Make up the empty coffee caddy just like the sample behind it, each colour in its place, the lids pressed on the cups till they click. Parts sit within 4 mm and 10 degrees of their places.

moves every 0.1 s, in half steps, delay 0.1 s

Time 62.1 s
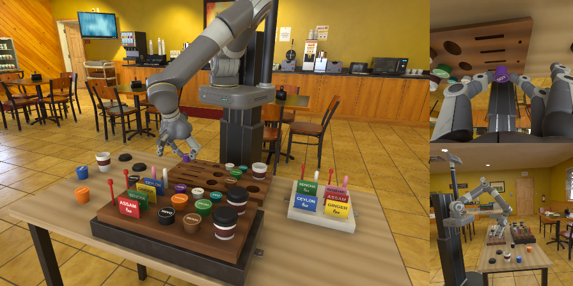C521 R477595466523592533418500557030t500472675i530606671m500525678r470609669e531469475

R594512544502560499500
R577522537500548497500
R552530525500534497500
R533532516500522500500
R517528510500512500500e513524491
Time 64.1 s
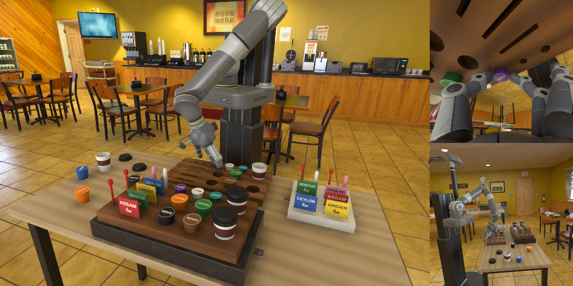C521 R502608478538591516461500592035t500469674i530606671m500528677r470607671e543473476

R502500499t500487502i500507495m500512501r500507495
R500494500t500483501i500513491m500517500r500513491
R500484500t500483501i500514490m500517500r500514489
R500468500t500494500i500511491m500505500r500511491
R493456497t500502500i500507494m500498500r500507494
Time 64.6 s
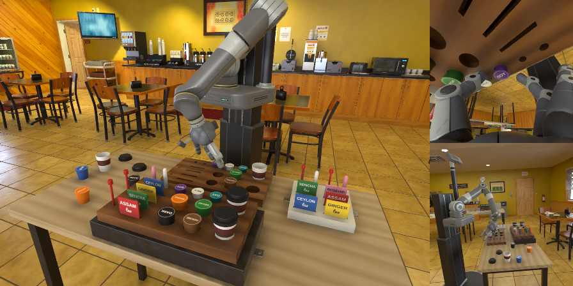C521 R502604477537591516461500592069t500453676i530620661m500545678r470621661e544470478

R479450490500502503500m500495500
R457454481498502504500t500504500
R435464470499504506500i500501499r500501499
R414476457499506508500i500501499e465510481
R400490451495508511500e457524469
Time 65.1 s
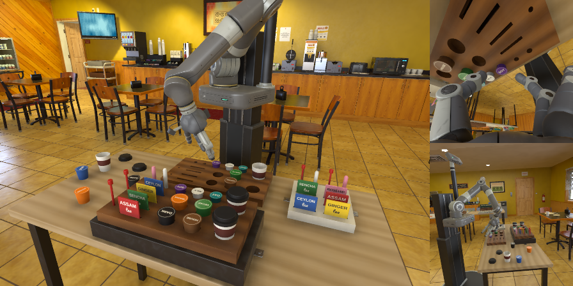C521 R488593471533593513464500593060t500457676i530624658m500540678r470624657e538465479

R390498447495508511500e449530465
R387498447496508512500
R387500447495508513500
R390500447495508513500
R389500446495508513500
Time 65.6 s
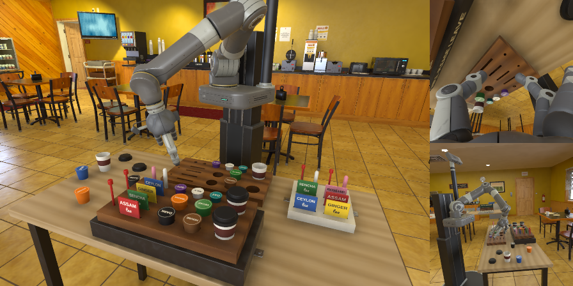C521 R460593457525597508471499596060t500457676i530624657m500540678r470624657e526472472

R389504446495508513500e441544475
R389510446495508513500e440550476
R391516445495508513500e435554480
R389520446495508513500e433558484
R389526446495508513500e430562488
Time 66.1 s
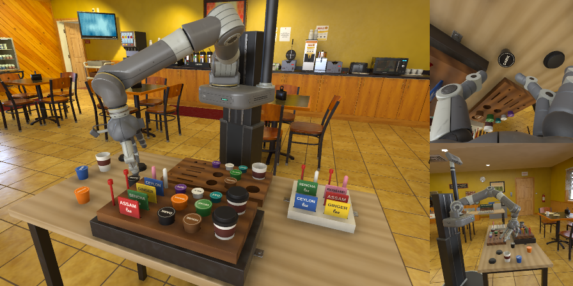C521 R430595442515599504478499597060t500457676i530624657m500540678r470624657e508484465

R391526445495508513500e429564493
R393524445495508513500
R404520453495506513500
R419514461496506512500
R441510468497504509500
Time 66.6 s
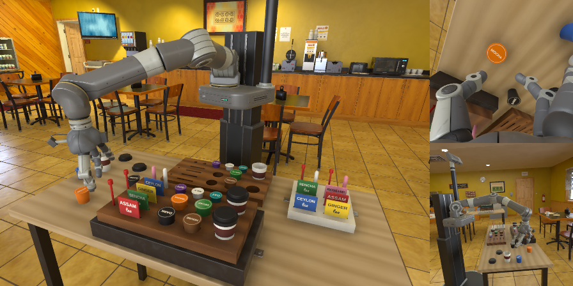C521 R401602429504600502484499599060t500457676i530624657m500540678r470624657e487502465

R462508478495502506500
R479504488496502505500
hold
R500500497498500501500
R502500499
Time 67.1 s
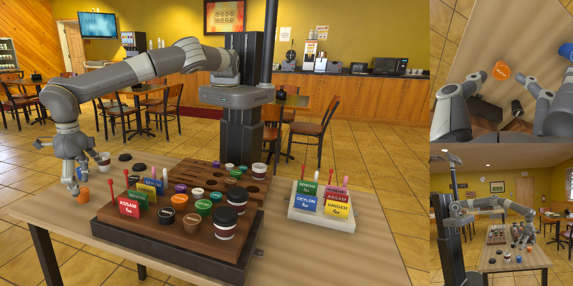C521 R393603425500600501486500599060t500457676i530624657m500540678r470624657e479508466

hold
R500506500t500505500m500495500
R501524502
R500536503t500505500m500495500
R498532501t500505500m500495500
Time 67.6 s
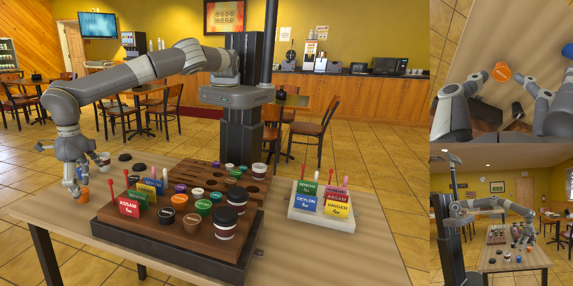C521 R394606425500600500486500599052t500461676i530624657m500536678r470624657e479508466

R500520500t500505500m500495500
Rt500505500m500495500
R500502500t500505500m500495500
R500500500t500505500m500495500
Rt500501500m500499500
Rt500503499i500497502m500495499r500497502
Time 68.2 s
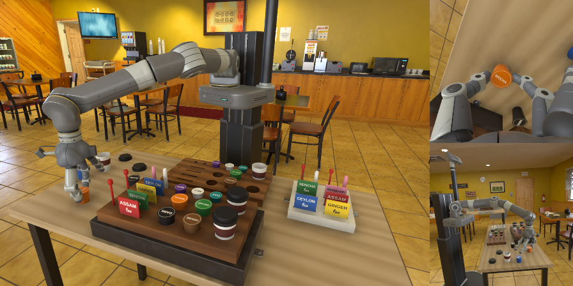C521 R393610425500600500486500599039t500467676i530624657m500530678r470624657e478511466

Rt500504498i500493506m500494498r500493506
R500496500t500505499i500492506m500493498r500492506
R500484500i500492506r500492506
R503466500500498500500i500492506r500492506
R509444503500496500500i500493505r500493505e522466497
R526432509500490500500i500493504r500493505e539452493
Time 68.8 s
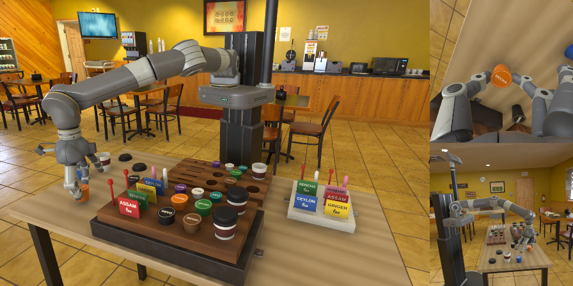C521 R394607425500600500485500599038t500468676i530614665m500529678r470614665e479509466

R547434516500480500500i500494504r500494504
R572450523500468500500
R597472530502458499500
R612488534503452500500
R617496538503448500500e600436511
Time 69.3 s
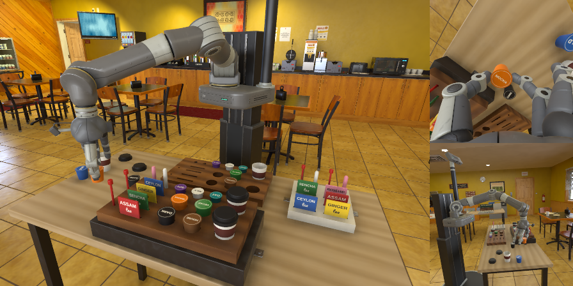C521 R409592430500600499463501593038t500468676i530606670m500529678r470606670e497491465

R620500539502446499500e593440518
R620500539502448499500
R620500539503448498500
R621500537503448498500
R618500537503448500500
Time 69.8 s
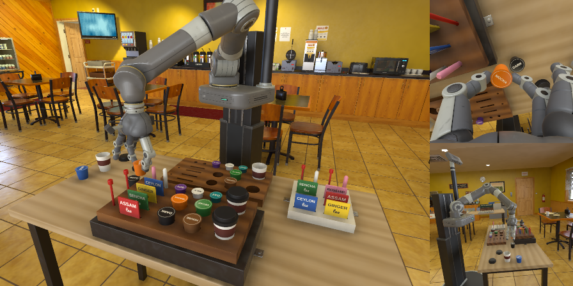C521 R442592440500600499423501564038t500468676i530606671m500529678r470606671e522473471

R620502539502448499500
R620500539502448499500e561450553
R617500538502448499500e561454555
R618502537502450499500
R616504536502450499500
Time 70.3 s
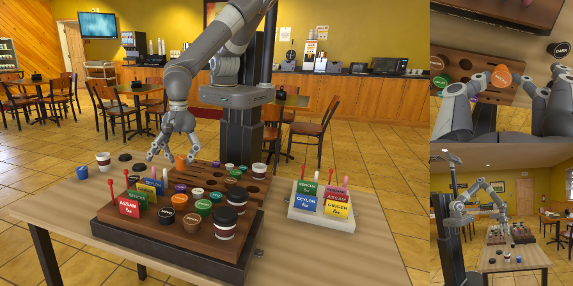C521 R474592451500600499402500519038t500468676i530606671m500529678r470606671e540457486

R604512534502454499500
R588522529502462499500
R568528521502470499500
R549530514502478499500
R528526509499488498500
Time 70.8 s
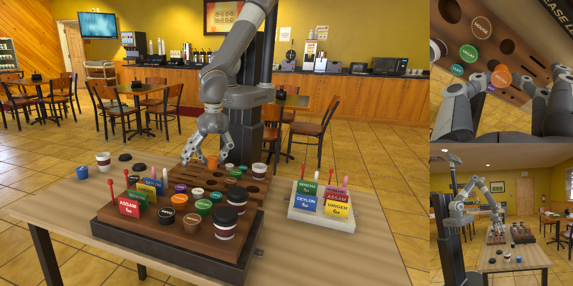C521 R502597460500600500403500477038t500468676i530606671m500529678r470606671e549450497

R511522505499496498500
R501516502
R499510498e506512491
Re507508495
R500500500
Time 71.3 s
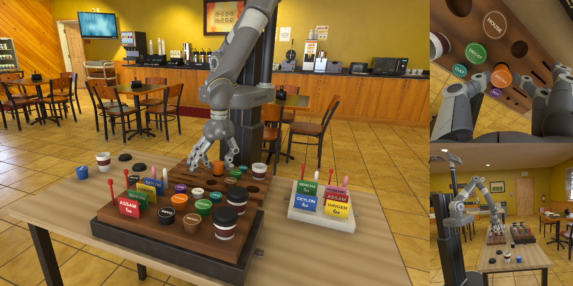C521 R504602460500600500404500473038t500468676i530606671m500529678r470606671e549452495

hold
hold
R500514500t500505499m500492498r500499500
R500526500t500508498i500496502m500488497r500496502
R500524500i500494503r500494503
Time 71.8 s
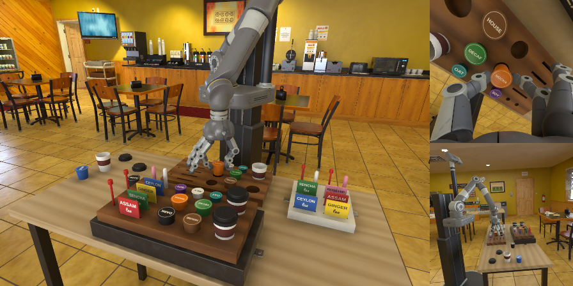C521 R505603460500600500404500474038t500468676i530606671m500529678r470606671e550453494

R500516500t500508498i500493504m500487497r500493504
R500508500500500500500i500493503r500493503
R500502500
hold
hold
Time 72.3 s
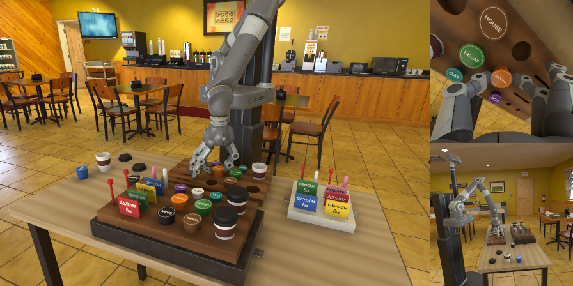C521 R505607460500600500404500474037t500468676i530596675m500529678r470596675e549455491

R500502500t500506498i500499501m500491497r500499501
R500506500t500502499i500500501m500497499r500500501
Rt500499500i500501500m500501500r500501500
Rt500498500i500500499m500502500r500500499
Rt500497500m500503500
Rt500496500m500504500
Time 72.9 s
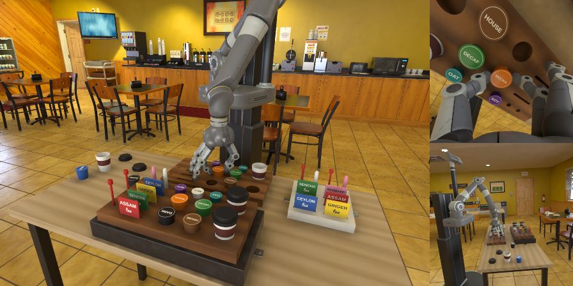C521 R505608460500600500404500474040t500467676i530596676m500531678r470596676e549456491

Rt500494500i500513494m500505500r500513494
R500494500t500493500i500521488m500507500r500521488
R500484500t500494500m500506500
R498470501i500514490r500514490
R500456500i500510493r500509493
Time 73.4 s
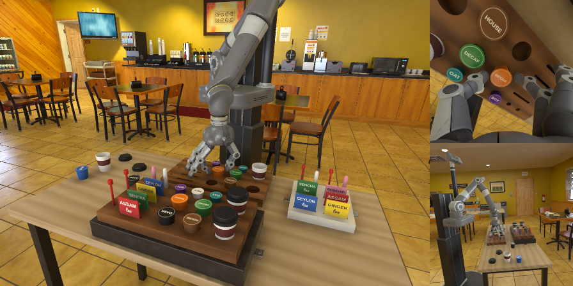C521 R505606460500600500404500474055t500460676i530613666m500538678r470613666e549455492

R493454497500498500500i500507494r500507495
R479466498i500504496r500505496
R457484494500496500500
R432494486500492500500i500503497r500502499
R410498483500490500500i500503497
